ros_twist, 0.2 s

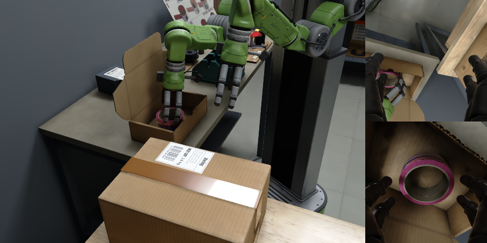R 535 -27 67, 14 -7 -99, 49 87 0, 102, tips 18 -59 147, 18 59 146, -18 59 147, -18 -59 146. L 481 188 202, 26 -1 -97, 64 75 16, 126, tips 18 73 147, 18 -72 147, -18 -72 147, -18 72 147. Base. Camera 1034 827 665, -45 -70 -55, -82 56 -5

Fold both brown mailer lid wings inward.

right_twist: {linear: {x: -0.008, y: -0.004, z: 0.213}, angular: {x: -0.01, y: -0.01, z: 0.16}}
right_gripper: {position: 0.103}
right_thumb: {thumb_x: 0.000, thumb_y: 0.000, thumb_z: 0.000}
right_index: {index_x: 0.000, index_y: -0.005, index_z: -0.003}
right_middle: {middle_x: 0.000, middle_y: 0.000, middle_z: 0.000}
right_ring: {ring_x: 0.000, ring_y: 0.006, ring_z: 0.000}
left_twist: {linear: {x: 0.018, y: 0.001, z: 0.001}, angular: {x: -0.02, y: 0.07, z: -0.35}}
left_gripper: {position: 0.119}
left_thumb: {thumb_x: 0.000, thumb_y: -0.007, thumb_z: -0.002}
left_index: {index_x: 0.000, index_y: 0.009, index_z: -0.003}
left_middle: {middle_x: 0.000, middle_y: 0.009, middle_z: -0.003}
left_ring: {ring_x: 0.000, ring_y: -0.009, ring_z: -0.003}
cmd_vel: {linear: {x: 0.000, y: 0.000}, angular: {z: 0.00}}
